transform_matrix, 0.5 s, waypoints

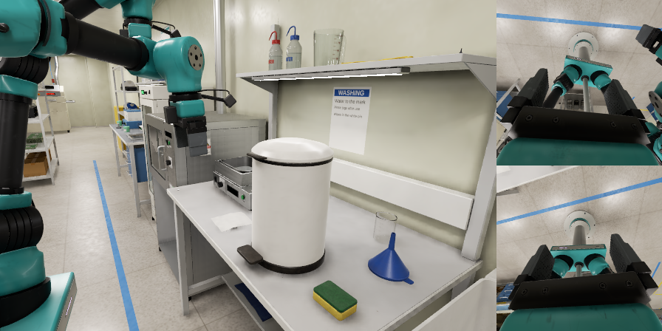R 499 -43 411, 6 1 -100, 12 -99 0, 94. L 414 173 591, 0 0 -100, 5 -100 0, 94. Camera 394 -678 539, 35 90 -27, 93 -36 0
right matrix: 0.991 0.121 0.064 0.499 0.120 -0.993 0.013 -0.043 0.065 -0.005 -0.998 0.411; gripper: 0.094
left matrix: 0.999 0.054 0.000 0.414 0.054 -0.999 0.000 0.173 0.000 0.000 -1.000 0.591; gripper: 0.094

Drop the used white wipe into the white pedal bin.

right matrix: 0.970 0.198 0.142 0.559 0.194 -0.980 0.044 0.078 0.148 -0.015 -0.989 0.271
